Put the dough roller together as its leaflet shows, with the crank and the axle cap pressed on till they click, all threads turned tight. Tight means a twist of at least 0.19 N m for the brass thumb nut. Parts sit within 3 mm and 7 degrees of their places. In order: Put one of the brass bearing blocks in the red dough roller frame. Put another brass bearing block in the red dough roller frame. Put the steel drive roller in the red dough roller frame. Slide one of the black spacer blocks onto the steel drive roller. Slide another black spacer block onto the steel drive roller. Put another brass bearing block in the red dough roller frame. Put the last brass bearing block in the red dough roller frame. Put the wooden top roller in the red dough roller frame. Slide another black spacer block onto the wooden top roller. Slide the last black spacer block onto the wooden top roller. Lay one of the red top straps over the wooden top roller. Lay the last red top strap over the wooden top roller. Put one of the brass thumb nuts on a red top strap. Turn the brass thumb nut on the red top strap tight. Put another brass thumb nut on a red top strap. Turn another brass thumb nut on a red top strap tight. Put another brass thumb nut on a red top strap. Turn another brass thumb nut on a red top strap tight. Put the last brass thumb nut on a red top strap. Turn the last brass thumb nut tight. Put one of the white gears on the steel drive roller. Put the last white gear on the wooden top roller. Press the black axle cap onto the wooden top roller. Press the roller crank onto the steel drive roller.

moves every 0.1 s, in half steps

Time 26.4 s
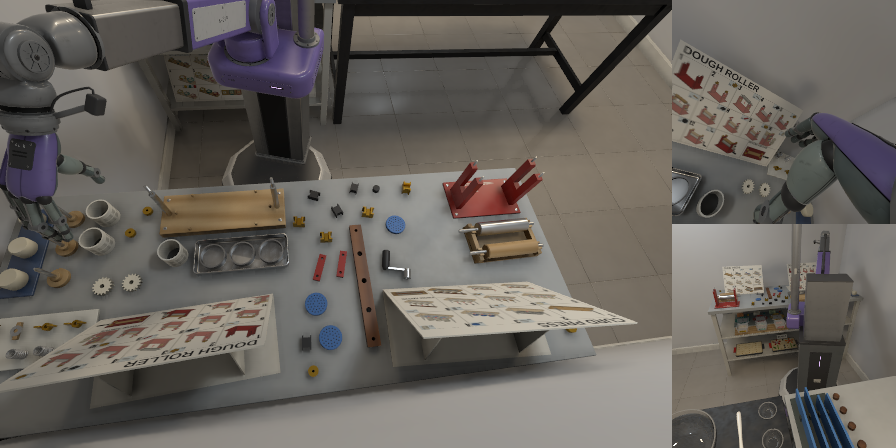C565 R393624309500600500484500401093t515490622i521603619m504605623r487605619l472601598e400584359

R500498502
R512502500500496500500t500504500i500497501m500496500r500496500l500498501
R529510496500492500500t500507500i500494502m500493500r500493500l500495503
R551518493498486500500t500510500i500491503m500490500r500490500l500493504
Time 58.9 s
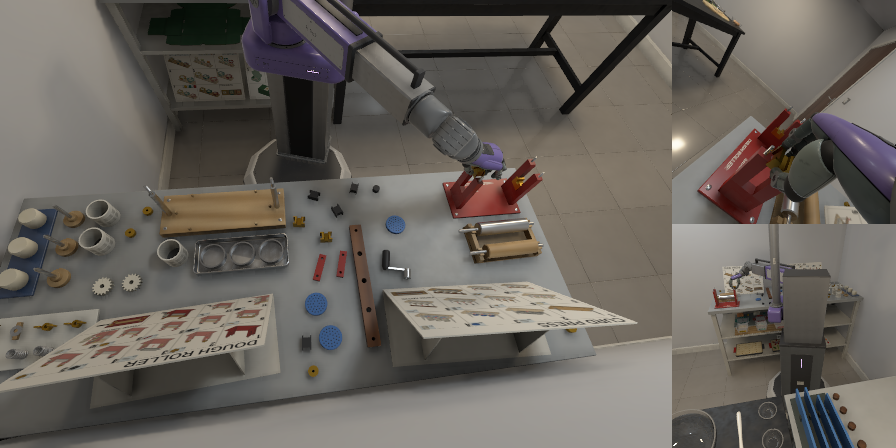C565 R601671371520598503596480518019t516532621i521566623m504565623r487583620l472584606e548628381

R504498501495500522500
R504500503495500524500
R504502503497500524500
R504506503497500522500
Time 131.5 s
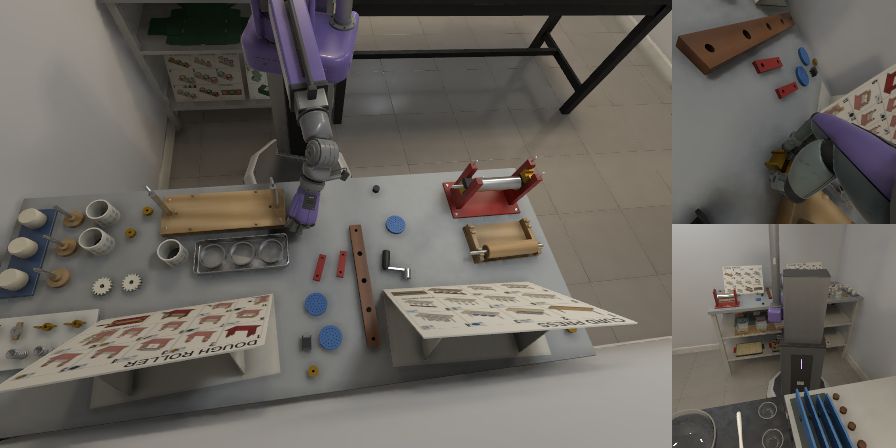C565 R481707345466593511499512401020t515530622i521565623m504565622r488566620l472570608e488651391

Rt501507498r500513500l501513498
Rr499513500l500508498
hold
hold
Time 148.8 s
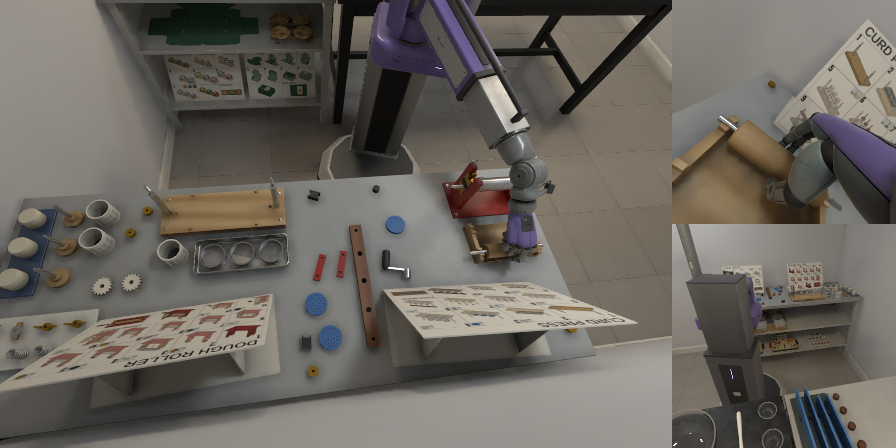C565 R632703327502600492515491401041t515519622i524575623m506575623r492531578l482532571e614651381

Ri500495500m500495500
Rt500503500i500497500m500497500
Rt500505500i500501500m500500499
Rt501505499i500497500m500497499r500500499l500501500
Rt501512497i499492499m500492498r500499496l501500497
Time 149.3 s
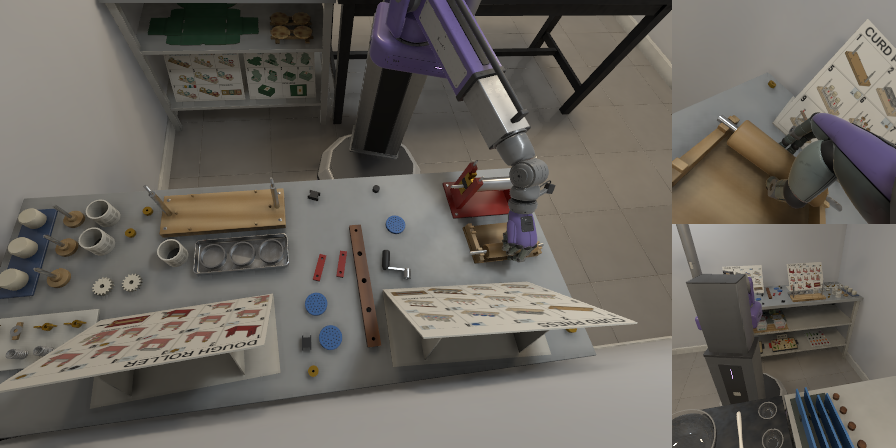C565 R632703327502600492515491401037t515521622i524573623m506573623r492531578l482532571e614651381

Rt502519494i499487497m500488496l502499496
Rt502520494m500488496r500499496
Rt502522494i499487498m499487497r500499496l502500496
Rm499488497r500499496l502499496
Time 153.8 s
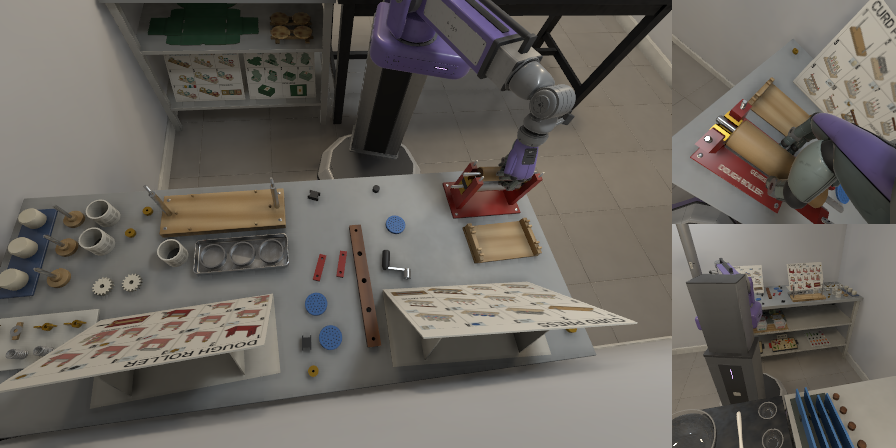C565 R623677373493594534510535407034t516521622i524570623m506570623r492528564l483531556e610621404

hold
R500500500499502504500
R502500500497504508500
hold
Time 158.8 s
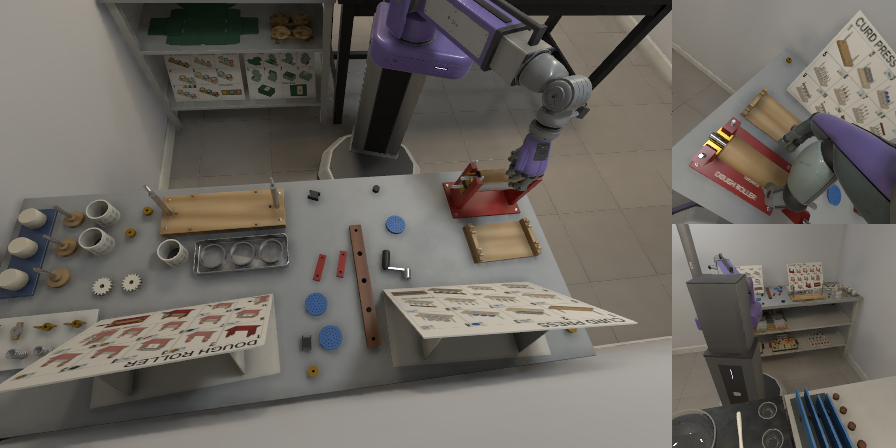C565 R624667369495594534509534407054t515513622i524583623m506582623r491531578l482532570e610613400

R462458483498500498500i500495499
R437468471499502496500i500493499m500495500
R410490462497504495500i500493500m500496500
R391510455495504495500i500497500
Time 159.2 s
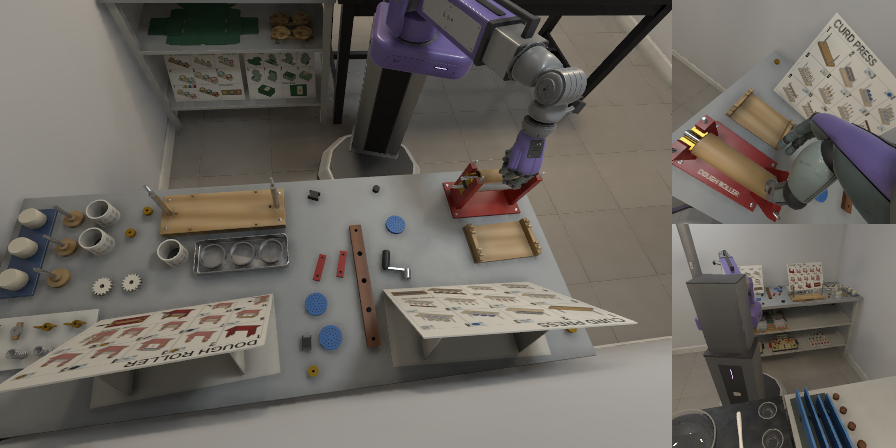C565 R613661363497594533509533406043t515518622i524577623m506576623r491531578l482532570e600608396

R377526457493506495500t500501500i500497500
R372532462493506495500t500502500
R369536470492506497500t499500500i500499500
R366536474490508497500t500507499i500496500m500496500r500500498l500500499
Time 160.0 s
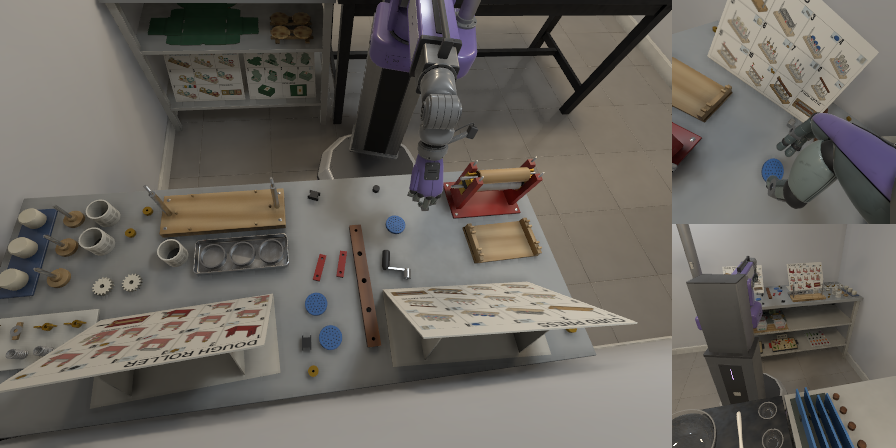C565 R562674352506597522501522402037t515521622i524574623m506574623r491531578l482532570e555621394

R366532508490510503500
R365530516488512502500
R366530524487512504500
R367528528489512505500
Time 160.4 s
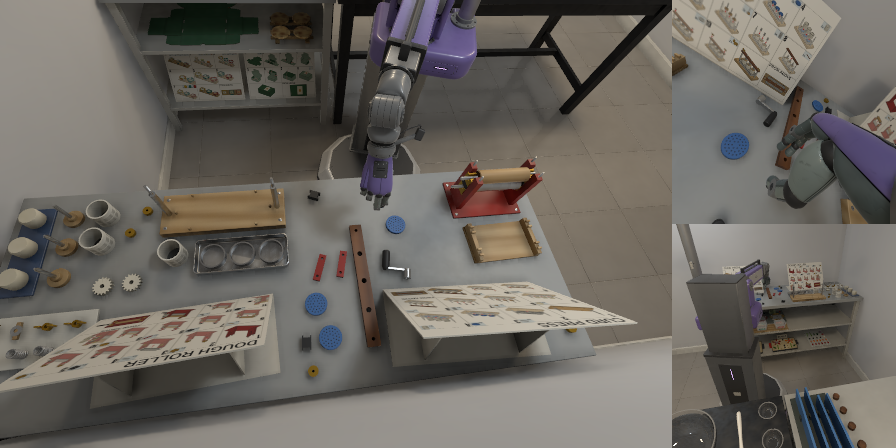C565 R531681354507599512492513401038t515521622i524574623m506574623r491531578l482532570e534628400

R370528535489512507500
R369528541489514507500
R381528544491514507500
R393530544493514507500
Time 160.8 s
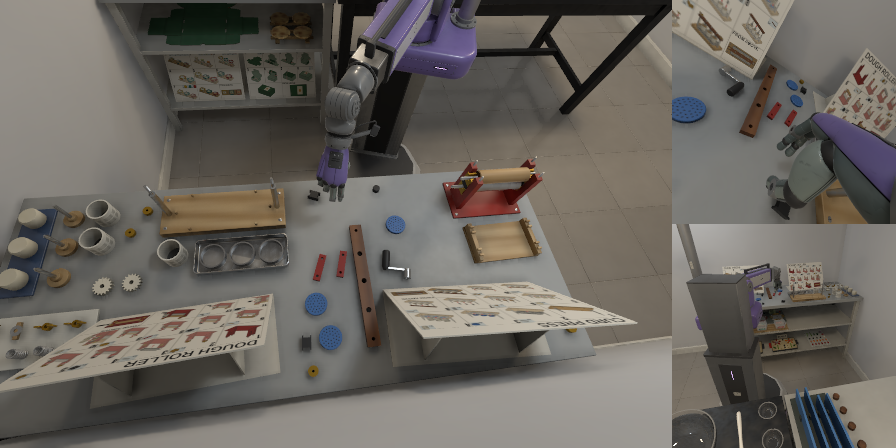C565 R504687362505600505483505402038t515521622i524574623m506574623r491531578l482532570e515634410

R414532539493512507500
R433532533495508507500
R456532524497506506500
R476530515
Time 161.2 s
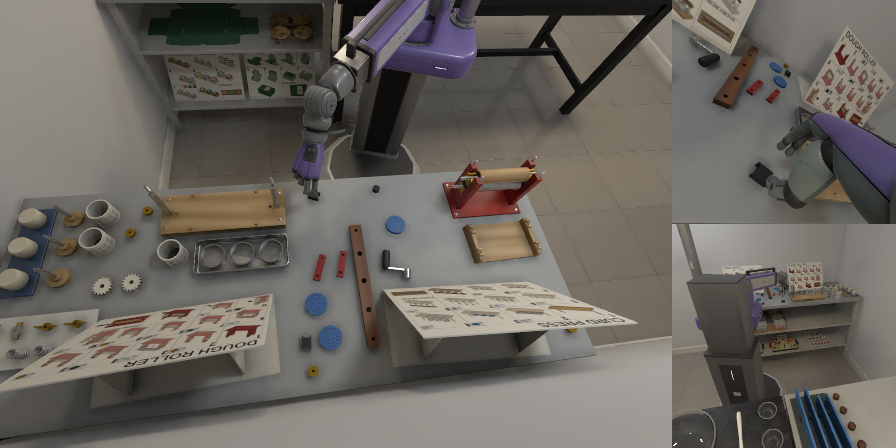C565 R489694369501600501476501403038t515521622i524574623m506574623r491531578l482532570e506641417

R491518507
hold
hold
hold
hold
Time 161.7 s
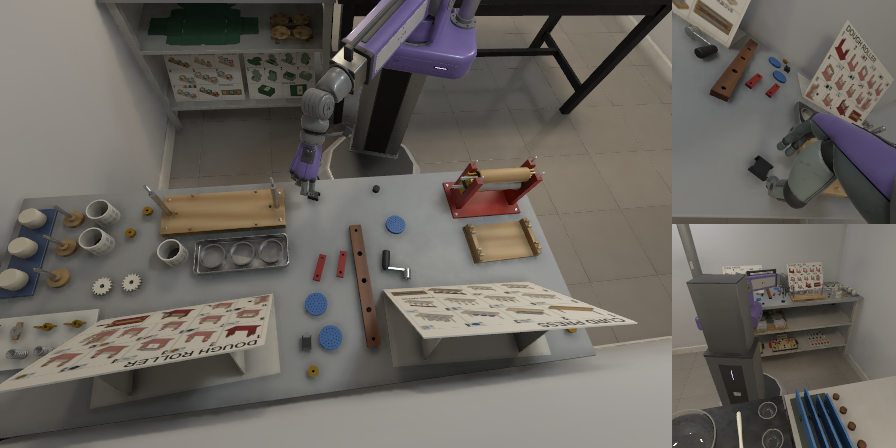C565 R488697370500600501476501403038t515521622i524574623m506574623r491531578l482532570e506643418

hold
R502498500
hold
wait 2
R504514499498504500500
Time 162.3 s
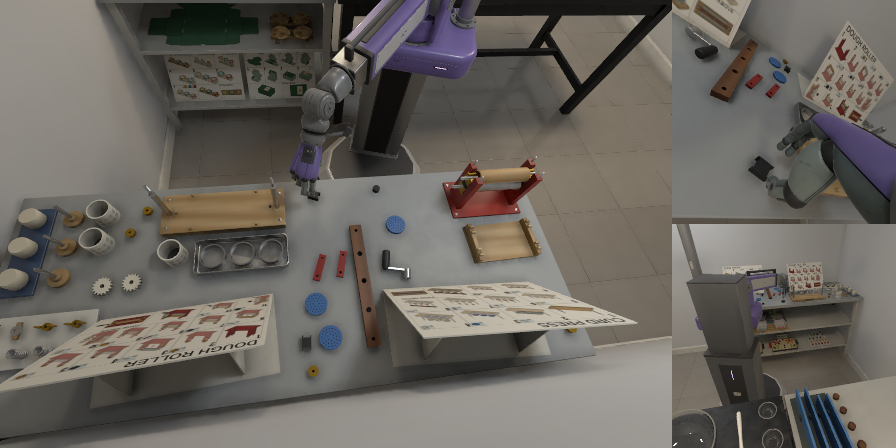C565 R489696370500600501476501403038t515521622i524574623m506574623r491531578l482532570e506643417

R508530497498506500500t500508498i500496499m500496499r500500499l501500499
R508540499t500501500i500499500m500499500r500500499l500501500
R504540501t500504499i500498500m500498500
R502534500t501513496i499494499m500493498r500499497l501500498
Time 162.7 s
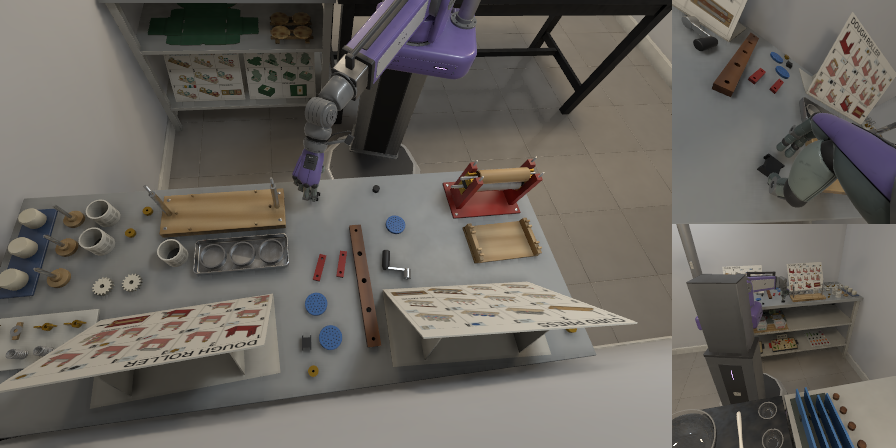C565 R490704369500600500473500404032t515525621i524572623m506572622r491531578l482533570e508649417

R500526502t500499500i500499500m500499500r500500501l501500501
R500512502t500495502r500500501
Rt499491503l500500502
Rt500496501
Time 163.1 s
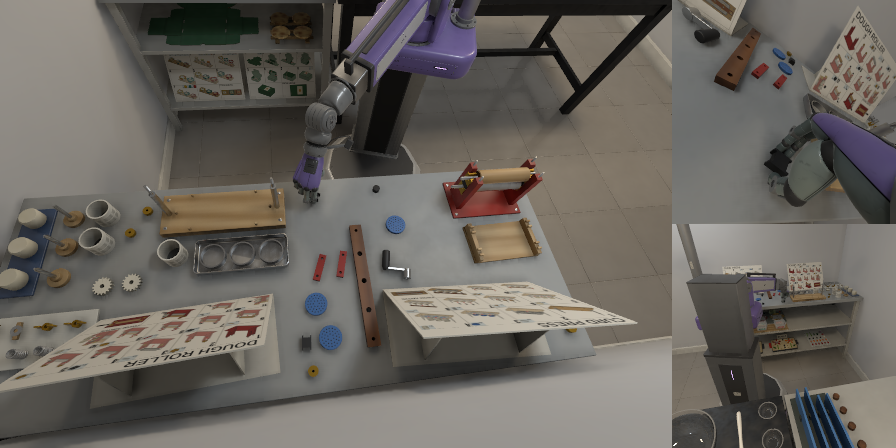C565 R490707369500600500473500404031t515525622i524571623m506571622r491531578l482532570e508652417

Rt500499500
hold
Rt500505500i500499500m500498500
Ri500497500m500496500
Rt500505500
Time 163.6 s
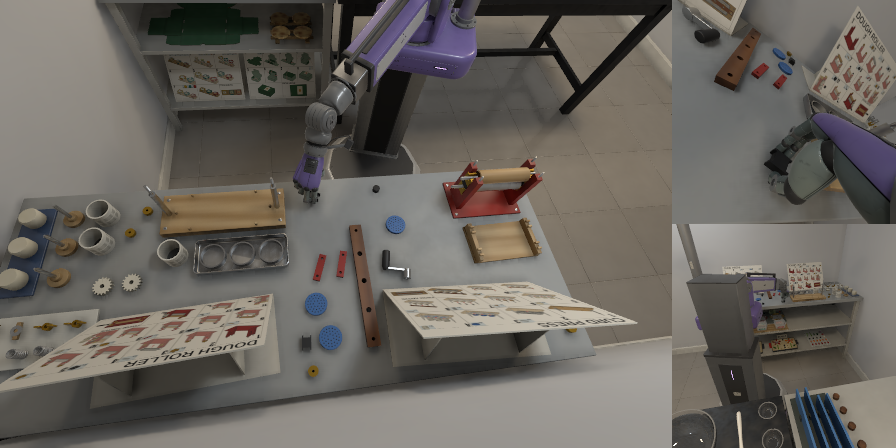C565 R490707369500600500473500404026t515527622i524569623m506568622r491531578l482532570e508652417

Rt500505500i500497500m500496500
Rt500504500i500497500m500496500
Rt500504500i500497500m500496500
Rt500499500i500496500m500501500
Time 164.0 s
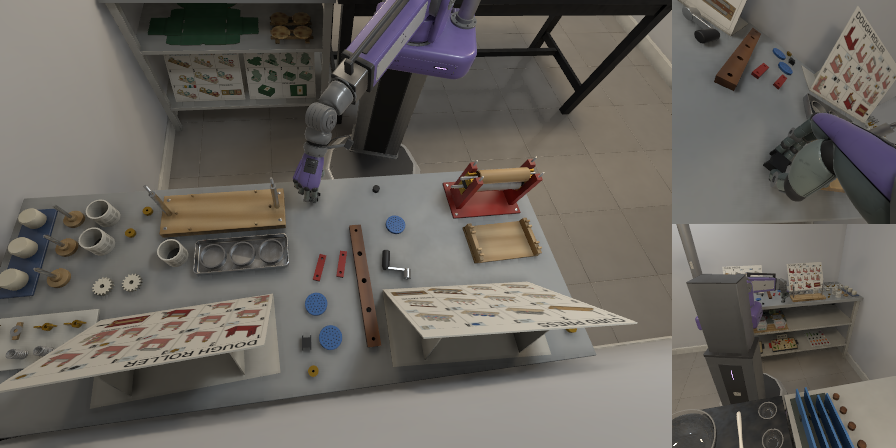C565 R490707369500600500473500404021t515530622i524566623m506565623r491531578l482532570e508652417

Rt500506498i500499500m500498499r500500499
Rt501515495i499495499m500493498r500499496l501500497
Rt503524491i498491498m500489496l502499496
Rt503523490i498489497m499488495r500499496
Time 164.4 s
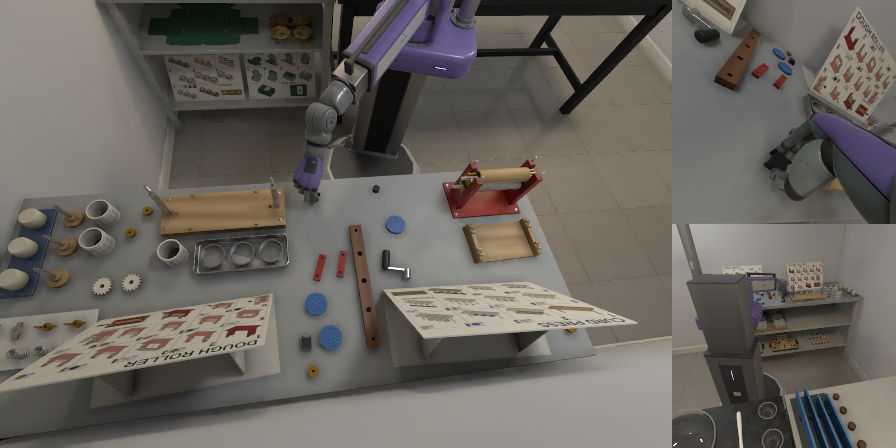C565 R490707369500600500473500404018t515532622i523566623m507565623r492531576l482532568e508652417

Rt503523491i499488497m499487495r500499496l502499496
Ri499487497r500499496l501499496
Rr500499496l501499496
Rt502523490r500499496l501500496
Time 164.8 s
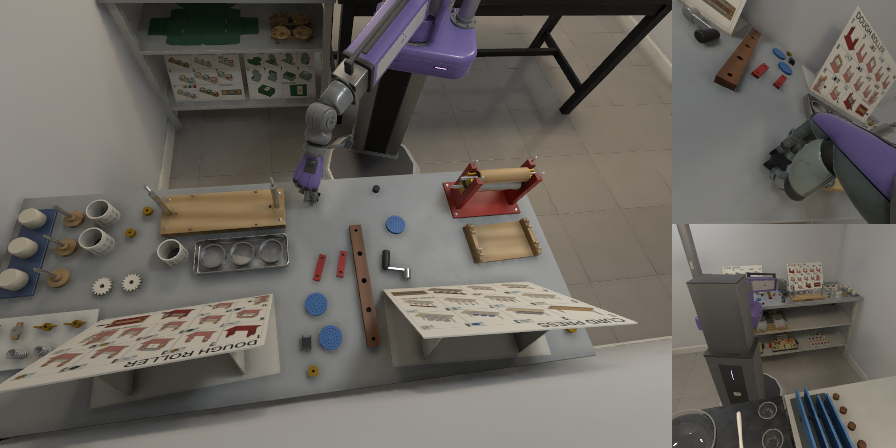C565 R490707369500600500473500404018t515533622i524565623m506565623r492529571l483530562e508652417

R500496500r500499496l501500497
R502480498r500499496l501500498
R509462495500498502500r500499496l500500498
R526452483498490502500
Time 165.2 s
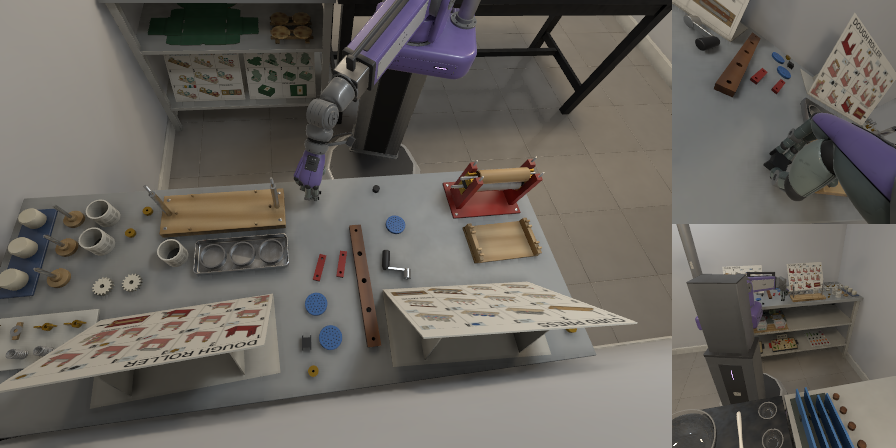C565 R491702368499600500474500403018t515533622i524565623m506565623r492528567l483530558e508649417

R551450469496482501500r500500496l500501499
R577450452494472503500
R594452444491466505500
R609456442491462505500
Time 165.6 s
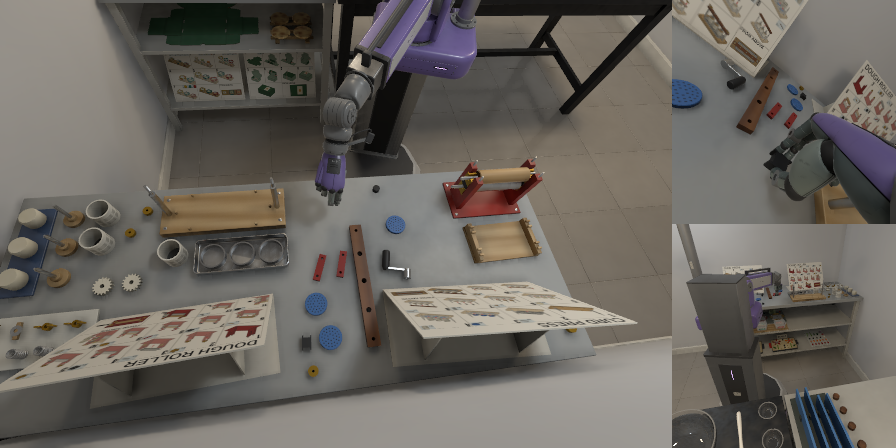C565 R507692358497600495495495400018t515533622i524565623m506565623r492528565l483531557e517641411

R616460445489462505500
R622460448488460502500
R623460454488460502500
R624462460488460502500
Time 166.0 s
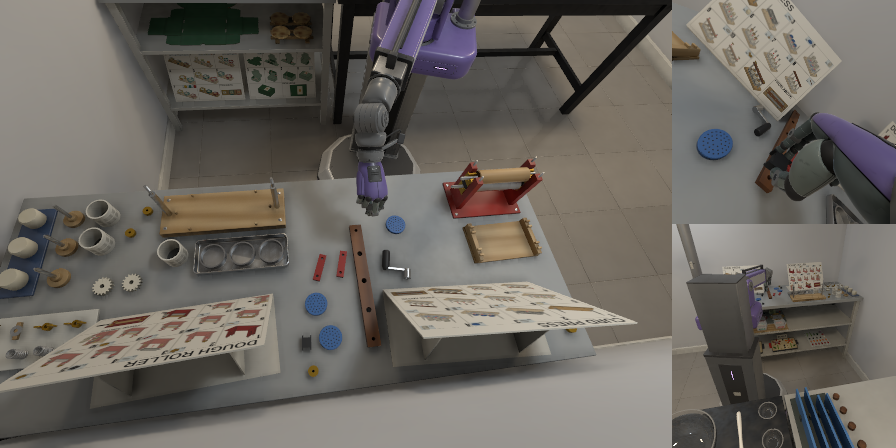C565 R532684347495599487523488403018t515533622i524565623m506565623r492528565l483531557e531636404

R628462467488460502500
R630462477490460501500
R631464488492458501500
R632466498492458499500
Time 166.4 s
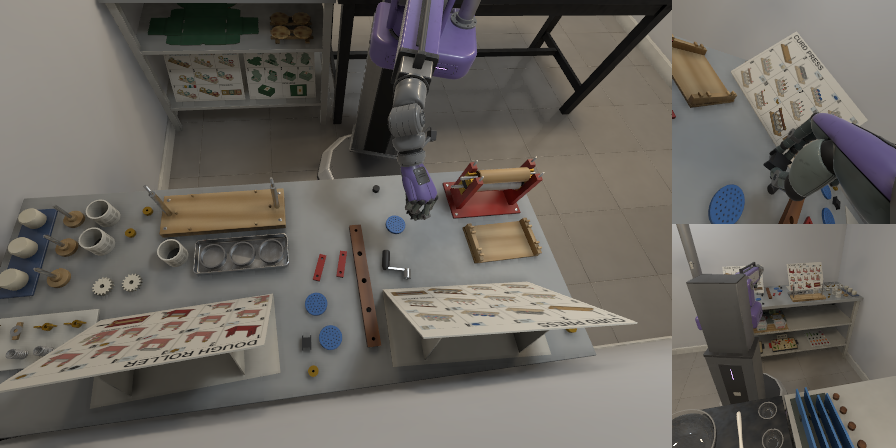C565 R560677342498598479550483415018t515533622i524565623m506565623r492528565l483531557e546632399

R632470506494456499500
R631470516496456497500
R632470526496454497500
R628472538498452498500
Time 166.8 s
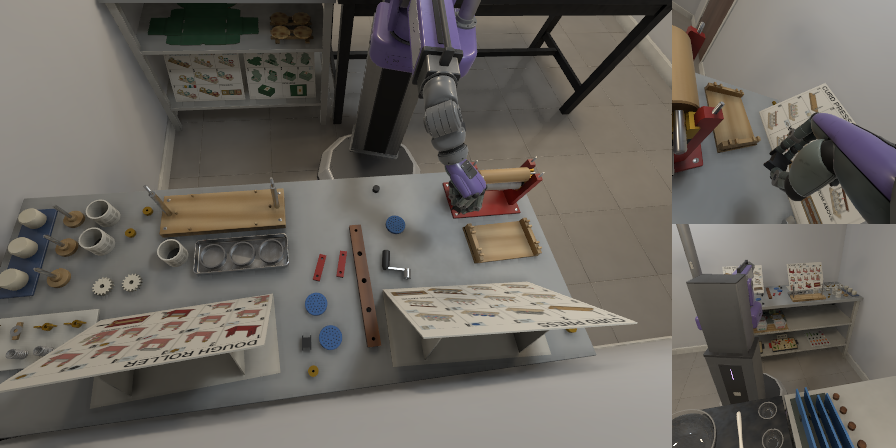C565 R588671345505597477574481436018t515533622i524565623m506565623r492528565l483531557e561627397

R623472543501452496500
R622472551501452496500
R619472557499450496500
R616470564497448494500
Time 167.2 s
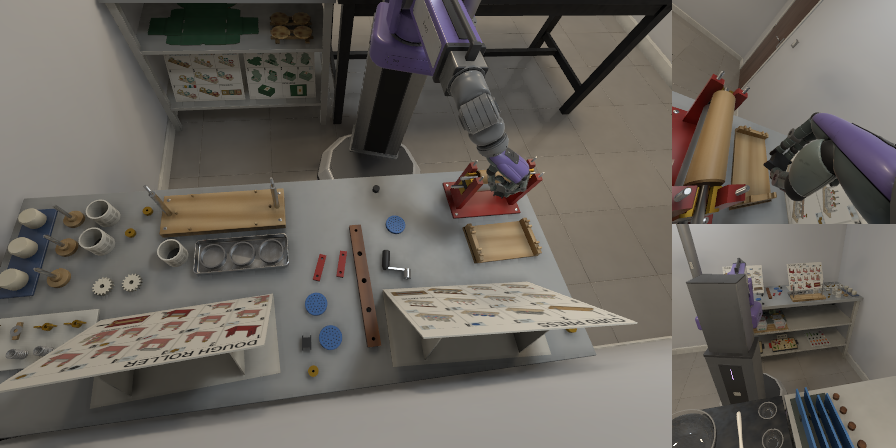C565 R611666354512597479590481460018t515533622i524565623m506565623r492528565l483531557e576623397

R612468570497448494500t503522491r500501498
R601472570499452494500
R592478569499454494500
R576486563497460494500
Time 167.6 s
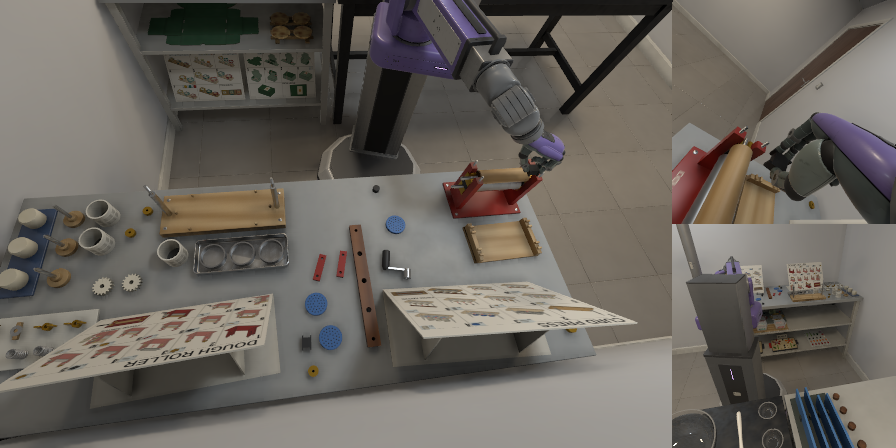C565 R635660369522596483597477497018t515533622i524565623m506565623r492529564l483531557e589620399

R561496555497466494500
R541508540499476496500
R525514526501484496500
R510512514
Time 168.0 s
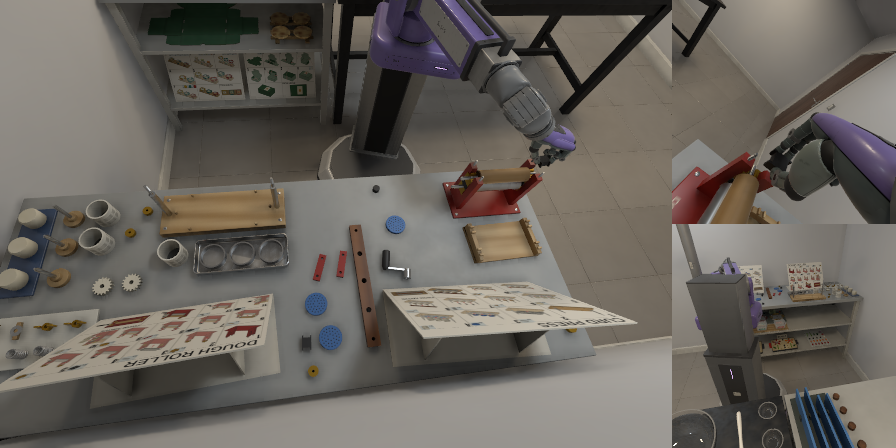C565 R643662376527595485596475513018t515533622i524565623m506565623r492529564l483531557e596622400

hold
hold
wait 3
R496498501
hold
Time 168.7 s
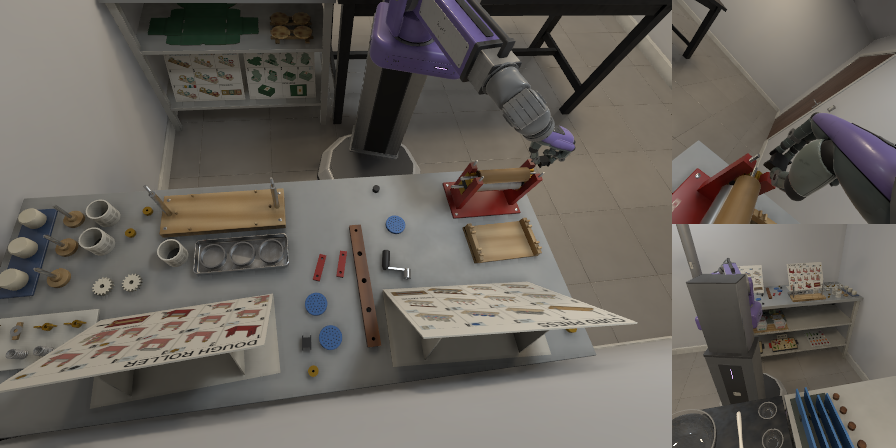C565 R644663376527595486596474513018t515533622i524565623m506565623r492529564l483531557e596622400

hold
R498498502
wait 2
R498518502500496500500
R500534500500494500500
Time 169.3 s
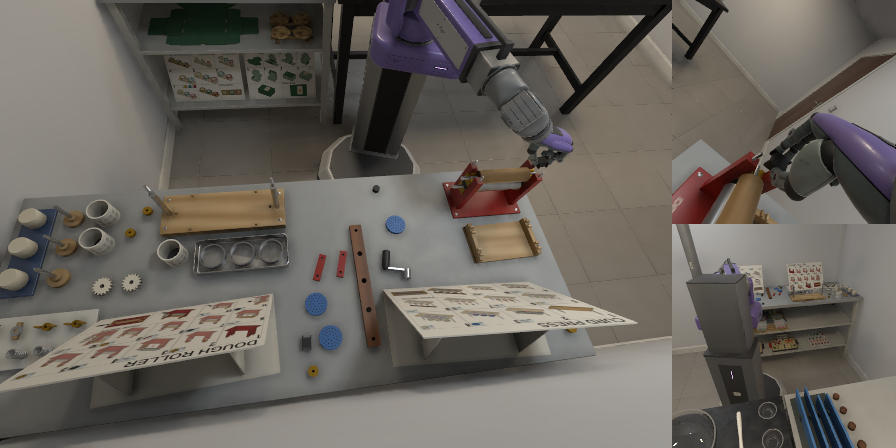C565 R643665376528595486596474514018t515533622i524565623m506565623r492529564l483531557e596624400

R500534500
R498522502500498500500
R497508504
R497502506
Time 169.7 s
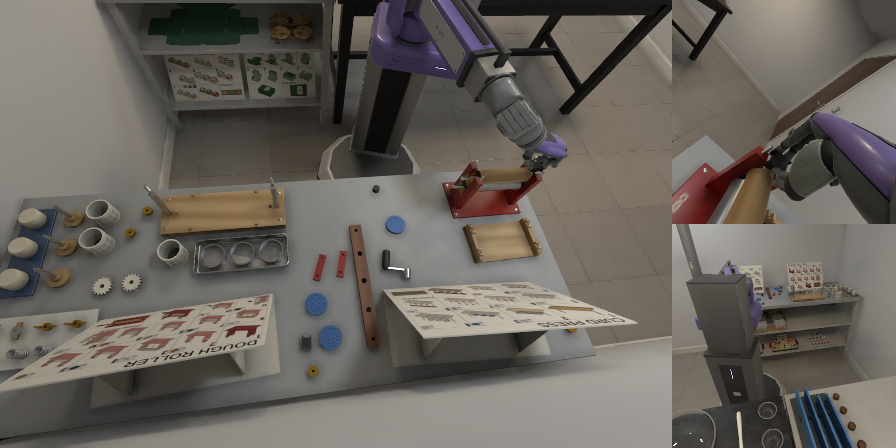C565 R644669377528595487595474516018t515533622i524565623m506565623r492529564l483531557e596628399

R497500504510498501500
R498500498518494502500
R499500492522494503500
R501500492522494503500
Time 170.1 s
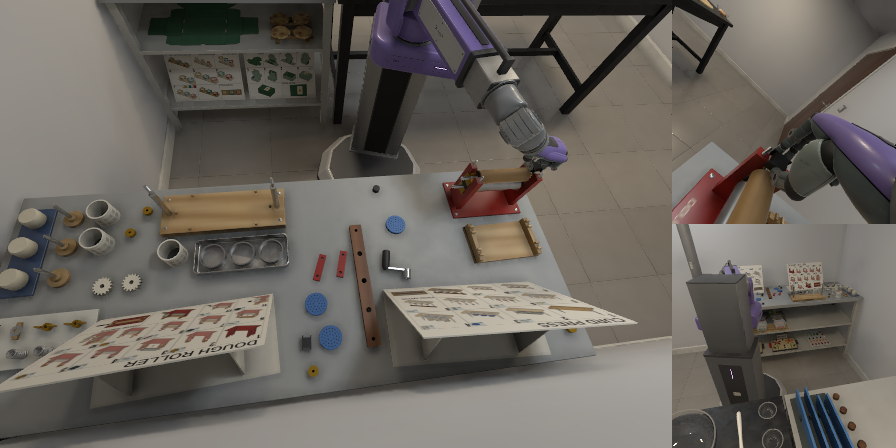C565 R644670376526596499595474516018t515533622i524565623m506565623r492529564l483531557e597628394

R503500496516496502500
R504500499506498503500
R504498501499500510500
R506498501496500518500
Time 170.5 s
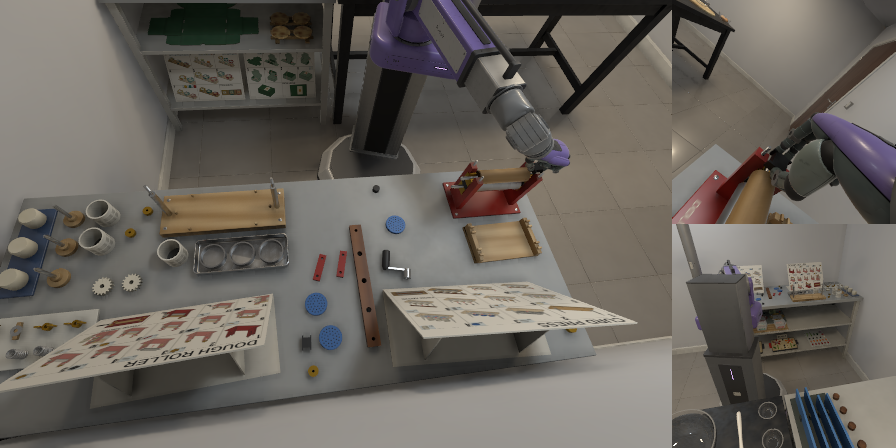C565 R645670376521598504596478516018t515533622i524565623m506565623r492529564l483531557e600628390

R506500503497500522500
R506500503497500524500
R504502503497500524500
R504504503495500522500
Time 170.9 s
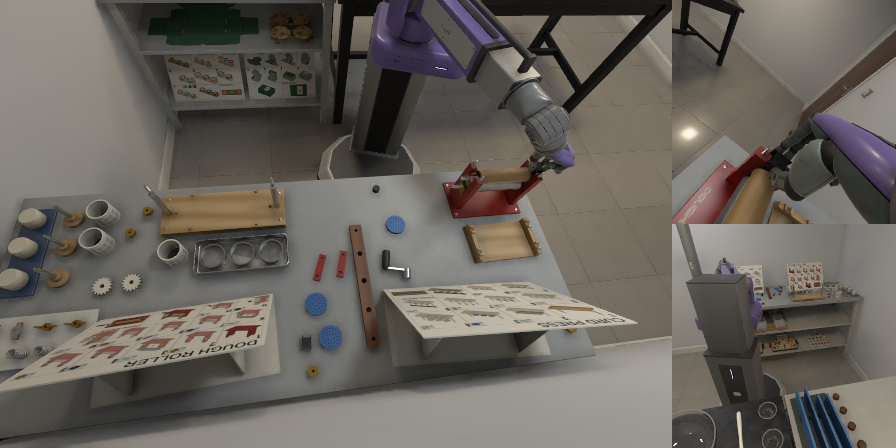C565 R645671376506600502598493516018t515533622i524565623m506565623r492529564l483531557e607624390

R502504502496500514500
hold
hold
Rt502516494i499491497m500490496l501500500
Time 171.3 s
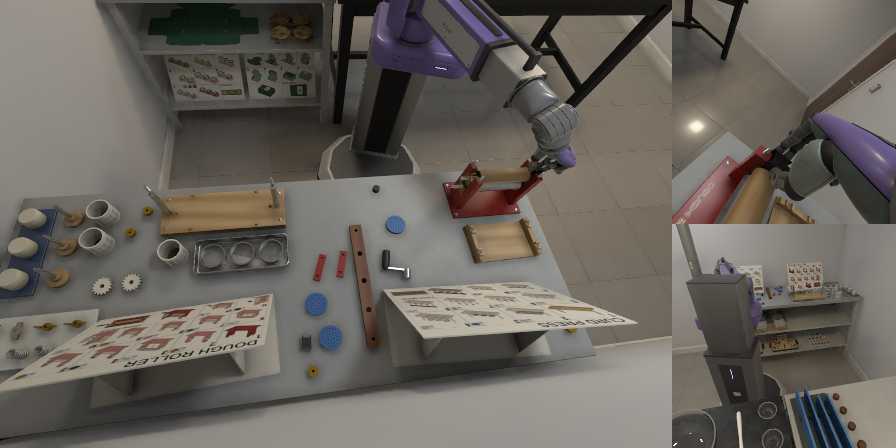C565 R646671376500600501599500516018t515533622i524565623m506565623r492529564l483531557e609623391

Rt500506498i500497499m500497499r500500499l501500500
Rt500499500i500501500m500501500r500500501l500500501
Rr499500500l500500501
R498498502t500499500i500501500m500501500r500500499
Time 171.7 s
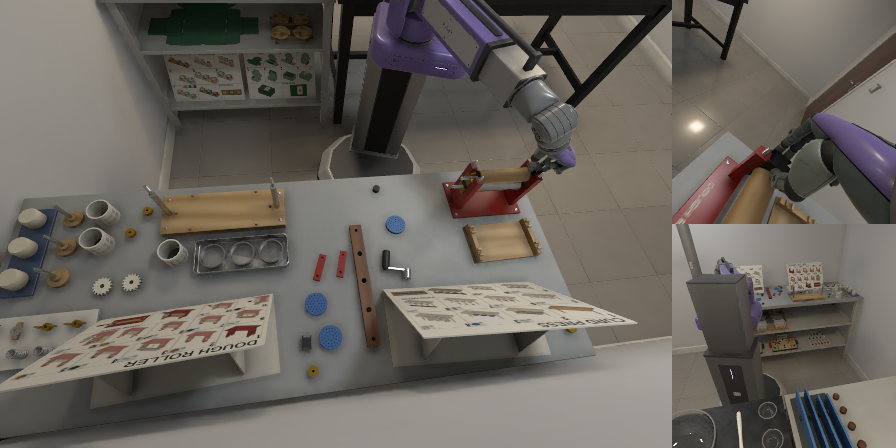C565 R646671376500600500599500516021t516531622i524567623m506567623r492529565l483531557e609623391

Rt500499500r500500499
R498496502t500497500i500503500m500503500
R498494500t500492500i500506500m500506500r500500503l500500503
R498486502i500505500r499501507l500499506
